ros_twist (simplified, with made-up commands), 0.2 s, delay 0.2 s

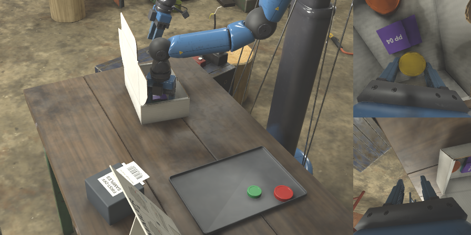R 438 -173 114, 31 0 -95, 1 100 0, 44. L 496 131 18, 0 0 -100, -86 51 0, 66. Base. Camera 826 1276 904, -25 -75 -62, -95 30 3

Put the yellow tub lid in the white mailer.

right_twist: {linear: {x: 0.000, y: 0.000, z: 0.000}, angular: {x: 0.00, y: 0.00, z: 0.00}}
right_gripper: {position: 0.044}
left_twist: {linear: {x: 0.000, y: 0.000, z: 0.000}, angular: {x: 0.00, y: 0.00, z: 0.00}}
left_gripper: {position: 0.081}
cmd_vel: {linear: {x: 0.000, y: 0.000}, angular: {z: 0.00}}
